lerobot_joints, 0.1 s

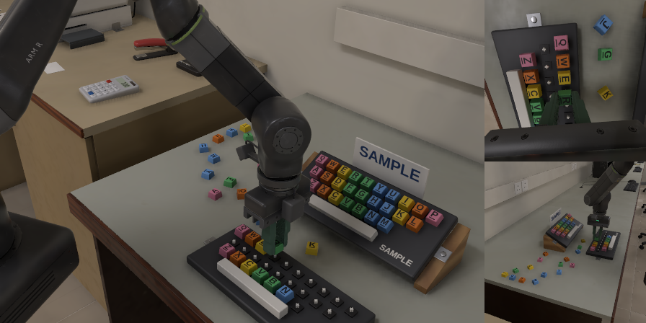R joints 56 50 88 0 41 -119, 288 -449 56, 0 1 -100, 89 -45 0, 20. Torso joints 452. Base. Camera -381 -640 654, 79 30 -53, 35 -94 0
{"j1.pos": 55.7, "j2.pos": 50.5, "j3.pos": 88.4, "j4.pos": 0.3, "j5.pos": 41.2, "j6.pos": -119.3, "grip.pos": 18, "t1.pos": 452.1, "forward.pos": 0.0, "left.pos": 0.0, "turn_left.pos": 0.0}

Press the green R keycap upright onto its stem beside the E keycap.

{"j1.pos": 55.7, "j2.pos": 50.4, "j3.pos": 88.4, "j4.pos": 0.3, "j5.pos": 41.3, "j6.pos": -119.1, "grip.pos": 0, "t1.pos": 452.1, "forward.pos": 0.0, "left.pos": 0.0, "turn_left.pos": 0.0}
